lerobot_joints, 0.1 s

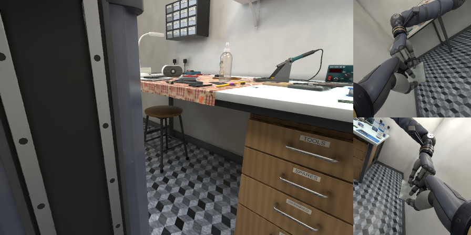R joints 40 14 -22 74 75 -81 -58, 587 -54 900, 1 33 -94, 17 93 33, 1, tips 15 35 125, 16 58 125, 6 44 74, -10 40 66, -21 39 60. L joints 63 28 -70 72 110 -52 -55, 591 14 900, -1 -30 -95, -17 94 -30, 2, tips 15 -34 124, 16 -58 126, 6 -44 74, -10 -40 66, -22 -39 59. Torso joints 701. Base. Camera 110 -8 856, -78 56 -29, 58 81 0
{"right_j1.pos": 40.3, "right_j2.pos": 14.0, "right_j3.pos": -21.5, "right_j4.pos": 74.3, "right_j5.pos": 75.4, "right_j6.pos": -81.0, "right_j7.pos": -57.6, "right_grip.pos": 1, "right_thumb_x.pos": 15.0, "right_thumb_y.pos": 34.9, "right_thumb_z.pos": 124.8, "right_index_x.pos": 16.0, "right_index_y.pos": 58.5, "right_index_z.pos": 125.1, "right_middle_x.pos": 6.3, "right_middle_y.pos": 43.8, "right_middle_z.pos": 74.4, "right_ring_x.pos": -9.8, "right_ring_y.pos": 40.2, "right_ring_z.pos": 65.9, "right_little_x.pos": -21.2, "right_little_y.pos": 39.3, "right_little_z.pos": 59.7, "left_j1.pos": 63.1, "left_j2.pos": 27.5, "left_j3.pos": -70.5, "left_j4.pos": 71.7, "left_j5.pos": 110.0, "left_j6.pos": -52.1, "left_j7.pos": -54.8, "left_grip.pos": 2, "left_thumb_x.pos": 15.5, "left_thumb_y.pos": -34.3, "left_thumb_z.pos": 124.4, "left_index_x.pos": 16.3, "left_index_y.pos": -57.9, "left_index_z.pos": 125.5, "left_middle_x.pos": 6.2, "left_middle_y.pos": -43.8, "left_middle_z.pos": 74.3, "left_ring_x.pos": -9.6, "left_ring_y.pos": -40.2, "left_ring_z.pos": 66.0, "left_little_x.pos": -21.6, "left_little_y.pos": -39.2, "left_little_z.pos": 59.4, "t1.pos": 701.5, "forward.pos": 0.0, "left.pos": 0.0, "turn_left.pos": 0.0}

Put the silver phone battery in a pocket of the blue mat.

{"right_j1.pos": 40.2, "right_j2.pos": 13.8, "right_j3.pos": -21.5, "right_j4.pos": 74.5, "right_j5.pos": 75.6, "right_j6.pos": -80.9, "right_j7.pos": -57.5, "right_grip.pos": 0, "right_thumb_x.pos": 17.0, "right_thumb_y.pos": 43.8, "right_thumb_z.pos": 121.8, "right_index_x.pos": 16.0, "right_index_y.pos": 58.8, "right_index_z.pos": 125.1, "right_middle_x.pos": 6.3, "right_middle_y.pos": 43.9, "right_middle_z.pos": 74.6, "right_ring_x.pos": -9.9, "right_ring_y.pos": 40.6, "right_ring_z.pos": 66.0, "right_little_x.pos": -21.0, "right_little_y.pos": 39.3, "right_little_z.pos": 60.0, "left_j1.pos": 63.1, "left_j2.pos": 27.4, "left_j3.pos": -70.4, "left_j4.pos": 71.9, "left_j5.pos": 110.1, "left_j6.pos": -51.8, "left_j7.pos": -54.6, "left_grip.pos": 0, "left_thumb_x.pos": 17.0, "left_thumb_y.pos": -44.4, "left_thumb_z.pos": 121.6, "left_index_x.pos": 16.3, "left_index_y.pos": -58.2, "left_index_z.pos": 125.6, "left_middle_x.pos": 6.2, "left_middle_y.pos": -43.7, "left_middle_z.pos": 74.4, "left_ring_x.pos": -9.7, "left_ring_y.pos": -40.2, "left_ring_z.pos": 66.1, "left_little_x.pos": -21.4, "left_little_y.pos": -39.1, "left_little_z.pos": 59.2, "t1.pos": 701.5, "forward.pos": 7.2, "left.pos": 0.0, "turn_left.pos": 0.0}
